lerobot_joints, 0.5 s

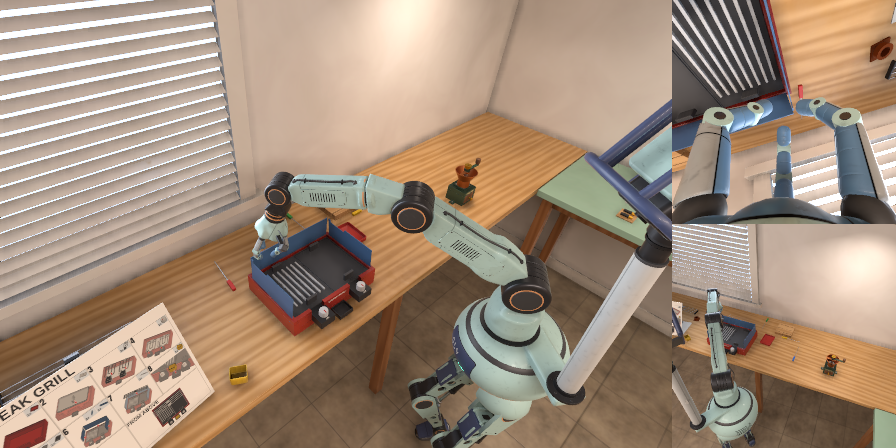R joints 22 50 45 2 66 -12, 674 -272 228, 23 -9 -97, 95 -18 24, 32, tips 0 -24 146, 21 12 146, -21 12 146. Torso joints 317. Base. Camera 625 653 1103, -13 -76 -64, -99 14 4
{"j1.pos": 22.2, "j2.pos": 50.2, "j3.pos": 45.4, "j4.pos": 1.9, "j5.pos": 66.0, "j6.pos": -11.7, "grip.pos": 23, "thumb_x.pos": 0.0, "thumb_y.pos": -24.0, "thumb_z.pos": 146.2, "index_x.pos": 20.9, "index_y.pos": 12.1, "index_z.pos": 146.3, "middle_x.pos": -20.9, "middle_y.pos": 11.8, "middle_z.pos": 146.2, "t1.pos": 316.6, "forward.pos": 0.0, "left.pos": 0.0, "turn_left.pos": 0.0}

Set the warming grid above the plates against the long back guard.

{"j1.pos": 22.1, "j2.pos": 50.4, "j3.pos": 45.2, "j4.pos": 1.8, "j5.pos": 66.0, "j6.pos": -11.6, "grip.pos": 23, "thumb_x.pos": 0.0, "thumb_y.pos": -24.6, "thumb_z.pos": 146.1, "index_x.pos": 21.5, "index_y.pos": 12.1, "index_z.pos": 146.4, "middle_x.pos": -21.6, "middle_y.pos": 11.8, "middle_z.pos": 146.3, "t1.pos": 316.7, "forward.pos": 83.3, "left.pos": 34.2, "turn_left.pos": -0.1}
